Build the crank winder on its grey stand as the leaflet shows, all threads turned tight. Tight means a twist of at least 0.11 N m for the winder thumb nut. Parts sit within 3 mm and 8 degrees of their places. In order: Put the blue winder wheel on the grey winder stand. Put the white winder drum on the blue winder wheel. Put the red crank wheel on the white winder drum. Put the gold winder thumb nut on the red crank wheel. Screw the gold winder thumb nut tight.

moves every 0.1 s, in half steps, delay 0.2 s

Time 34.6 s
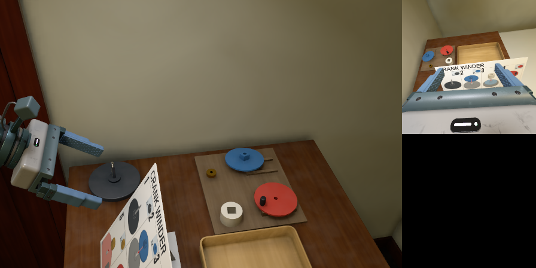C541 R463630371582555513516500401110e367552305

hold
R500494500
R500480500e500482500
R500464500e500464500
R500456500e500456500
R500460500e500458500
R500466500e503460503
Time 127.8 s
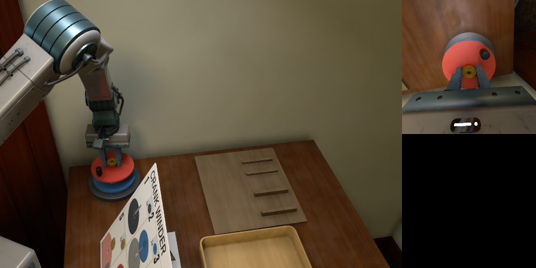C541 R445712460500600500400500507029e446584406

R501502499500562500500
R501500499499562499500e481492512
R501500499499562499500
R501500499500562500500
R501500499499564499500
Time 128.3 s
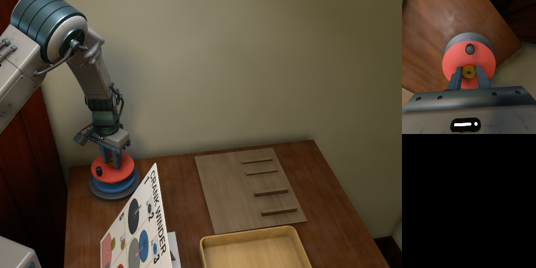C541 R445712460500600500420500560029e441582409

R501500499499564499500
R501500499500564500500
R503500500501560499500
R501500499499546499500
R501500499499530499500
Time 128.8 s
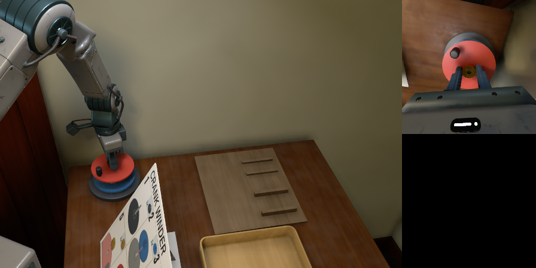C541 R445712460500600501466499594029e435580413

R501500499500522500500
R501500499500520500500
R501500499500522500500
R500500500500494500500
hold
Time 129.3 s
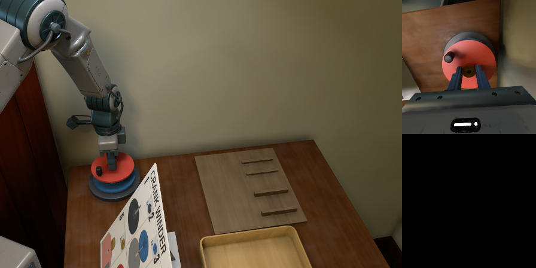C541 R446712460500600501488499599028e432580414

hold
R500500500500500500500
hold
hold
R500500500500502500500
R500500500500504500500
hold
R500500500500504500500
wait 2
R500500500500504500523
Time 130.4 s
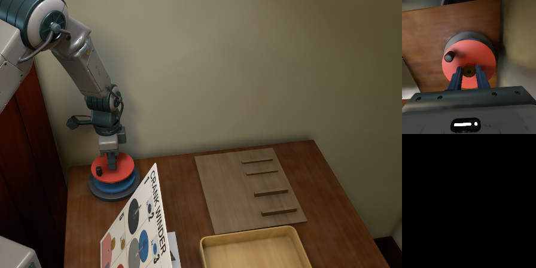C541 R446712460500600501483499599027e432580414

hold
R500500500500502500500
hold
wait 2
R500480500
R499458499
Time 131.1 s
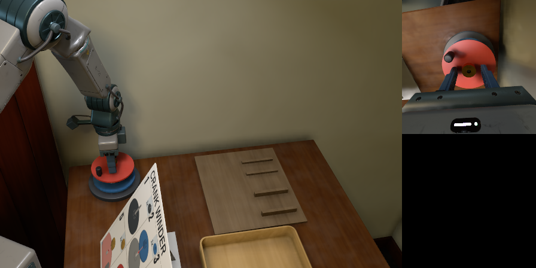C541 R446712460500600501484499599050e432580414

R495428488
R487410477
R476412459
R469432445
R475456452
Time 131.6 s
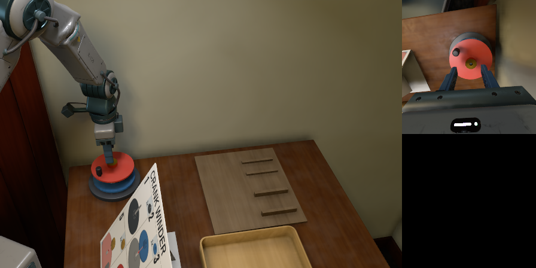C541 R444696457501600501484499599050e426566403

R483474469
R494488487
hold
R500500500
hold
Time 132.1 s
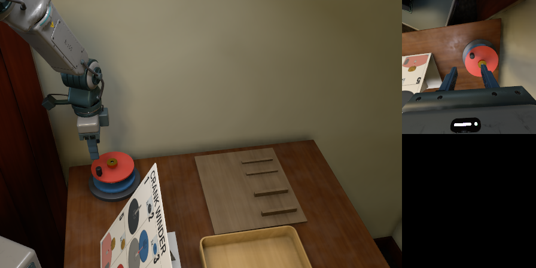C541 R439687448501600501484499599050e422559396

hold
hold
hold
hold
hold
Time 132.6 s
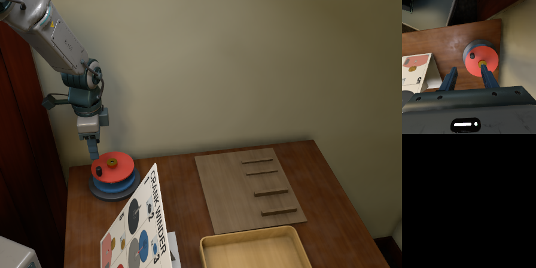C541 R439687448500600501484499599050e422559396

hold
hold
hold
hold
hold
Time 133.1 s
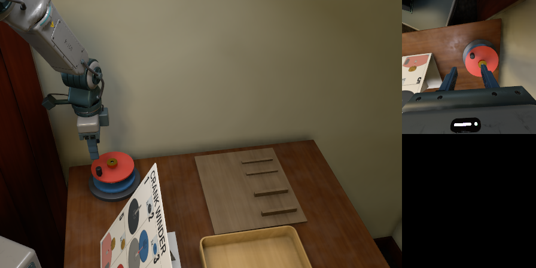C541 R439687448500600501484499599050e422559396

done
